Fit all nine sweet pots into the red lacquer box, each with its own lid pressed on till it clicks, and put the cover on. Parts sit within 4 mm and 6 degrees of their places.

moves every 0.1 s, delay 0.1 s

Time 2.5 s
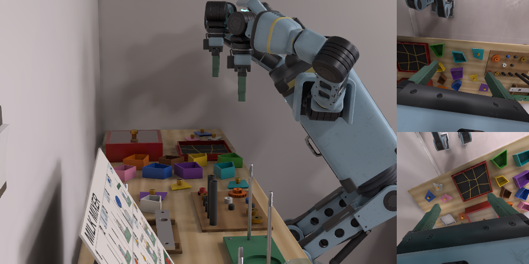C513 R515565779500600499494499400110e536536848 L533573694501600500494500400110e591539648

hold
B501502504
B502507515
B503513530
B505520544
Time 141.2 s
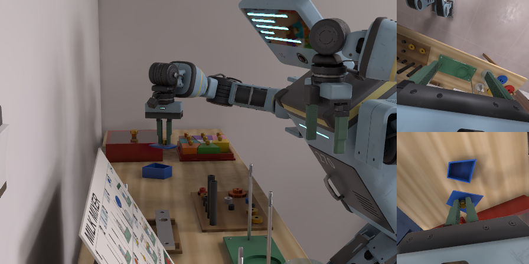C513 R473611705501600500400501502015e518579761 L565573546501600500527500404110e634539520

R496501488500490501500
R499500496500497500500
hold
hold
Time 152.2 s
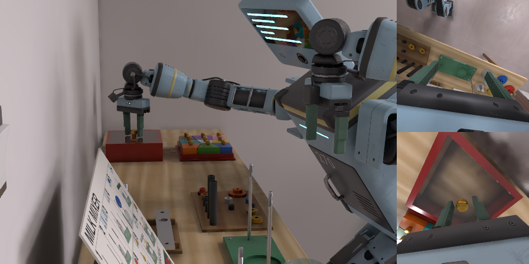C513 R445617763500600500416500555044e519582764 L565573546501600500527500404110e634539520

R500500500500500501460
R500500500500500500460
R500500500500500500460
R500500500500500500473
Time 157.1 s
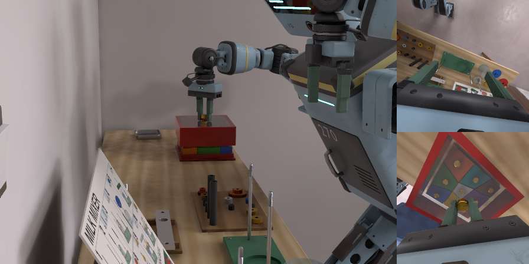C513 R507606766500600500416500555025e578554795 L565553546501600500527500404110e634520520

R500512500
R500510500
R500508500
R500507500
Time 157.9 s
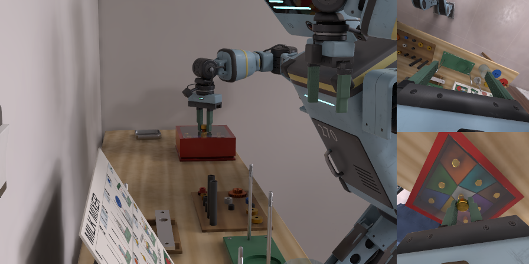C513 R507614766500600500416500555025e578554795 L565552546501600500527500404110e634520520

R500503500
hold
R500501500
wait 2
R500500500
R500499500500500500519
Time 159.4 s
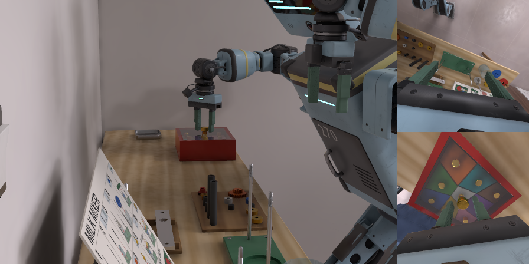C513 R507608766500600500416500555044e578554795 L565553546501600500527500404110e634520520

R506459501e503501500
R511461503e509501501
R512472503
R509484502
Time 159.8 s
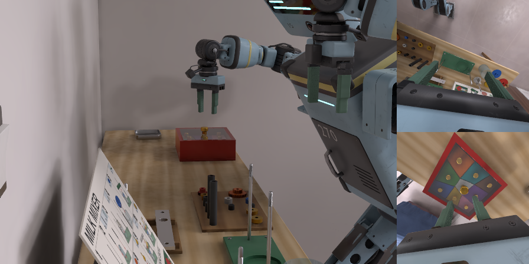C513 R510595767499600500416499555044e581553795 L565552546501600500527500404110e634520520

R505494501
hold
hold
hold
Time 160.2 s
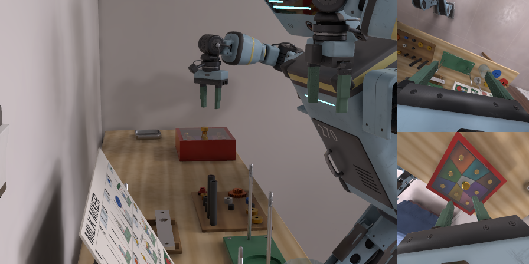C513 R512593768500600500416500555044e582553795 L565553546501600500527500404110e634520520

hold
hold
hold
hold
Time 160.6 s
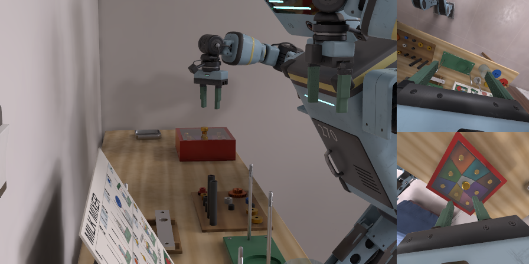C513 R512593768500600500416500555044e582553795 L565553546501600500527500404110e634520520

hold
hold
hold
hold
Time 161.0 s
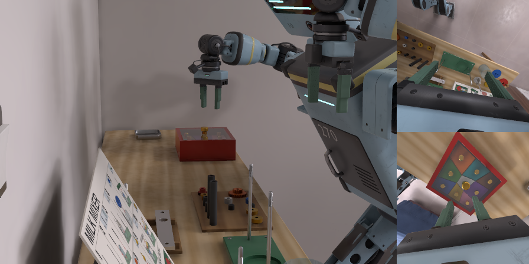C513 R512593768500600500416500555044e582553795 L565553546501600500527500404110e634520520

done
